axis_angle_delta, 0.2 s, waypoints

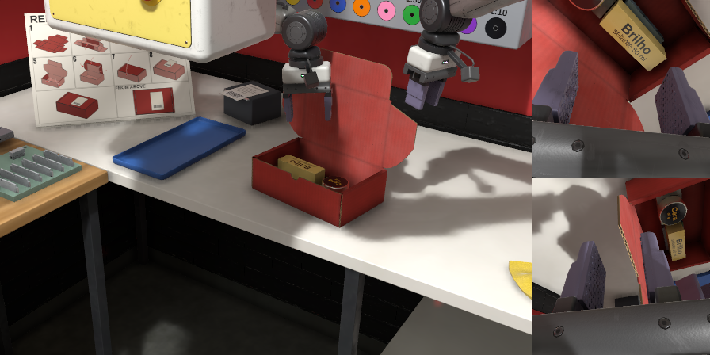R 469 -250 250, 1 13 -99, -95 32 4, 34. L 418 -29 184, -3 -13 -99, -42 90 -11, 69. Camera -758 -671 701, 76 48 -45, 54 -84 3

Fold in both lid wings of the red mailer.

right position: 0.4 0.7 -1.5; rotation: 0.08 -0.05 1.00 8.8
left position: 0.8 2.3 1.7; rotation: -0.04 -0.13 -0.99 19.5
